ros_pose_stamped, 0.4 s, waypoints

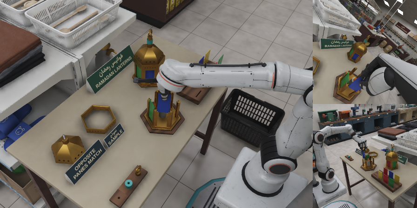R 530 49 222, 3 -7 -100, 48 -88 7, 0, tips 22 55 176, 34 75 178, 9 76 178, -15 61 79, -31 60 72. Base. Camera 155 743 1059, 34 -57 -75, -83 -56 5
pose: {position: {x: 0.5303, y: 0.0494, z: 0.2221}, orientation: {x: 0.968, y: 0.247, z: 0.006, w: 0.036}}
gripper: {position: 0.0000}
thumb: {thumb_x: 0.0217, thumb_y: 0.0553, thumb_z: 0.1759}
index: {index_x: 0.0336, index_y: 0.0750, index_z: 0.1782}
middle: {middle_x: 0.0093, middle_y: 0.0760, middle_z: 0.1776}
ring: {ring_x: -0.0147, ring_y: 0.0611, ring_z: 0.0789}
little: {little_x: -0.0314, little_y: 0.0598, little_z: 0.0717}
base: {forward: 0.0000, left: 0.0000, turn_left: 0.000}

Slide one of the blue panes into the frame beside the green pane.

pose: {position: {x: 0.5307, y: 0.0493, z: 0.1857}, orientation: {x: 0.968, y: 0.247, z: 0.006, w: 0.036}}
thumb: {thumb_x: 0.0227, thumb_y: 0.0632, thumb_z: 0.1736}
index: {index_x: 0.0325, index_y: 0.0716, index_z: 0.1760}
middle: {middle_x: 0.0089, middle_y: 0.0727, middle_z: 0.1762}
ring: {ring_x: -0.0151, ring_y: 0.0616, ring_z: 0.0785}
little: {little_x: -0.0307, little_y: 0.0597, little_z: 0.0717}
base: {forward: -0.0001, left: 0.0000, turn_left: 0.000}
